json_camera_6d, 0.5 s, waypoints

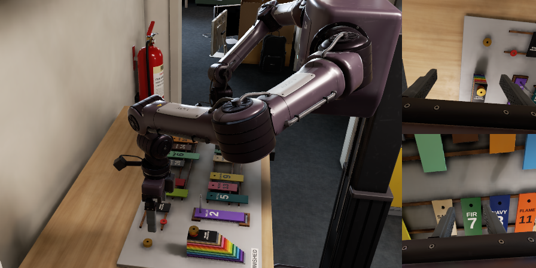R 69 33 1600, -3 87 50, 12 -49 86, 48. L -112 197 1042, -3 86 50, 12 -50 86, 110. Base. Camera 1632, 3 -86 -50
{"right": {"position": [0.069, 0.033, 1.600], "rotation": [-0.992, -0.083, 0.091, 0.120, -0.495, 0.861], "gripper": 0.048}, "left": {"position": [-0.112, 0.197, 1.042], "rotation": [-0.993, -0.086, 0.086, 0.118, -0.497, 0.860], "gripper": 0.110}, "base": [0.000, 0.000, 0.000]}

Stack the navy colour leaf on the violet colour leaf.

{"right": {"position": [0.081, 0.013, 1.660], "rotation": [-0.992, -0.084, 0.092, 0.121, -0.496, 0.860], "gripper": 0.048}, "left": {"position": [-0.112, 0.197, 1.043], "rotation": [-0.993, -0.085, 0.087, 0.118, -0.498, 0.859], "gripper": 0.110}, "base": [0.000, 0.000, 0.000]}
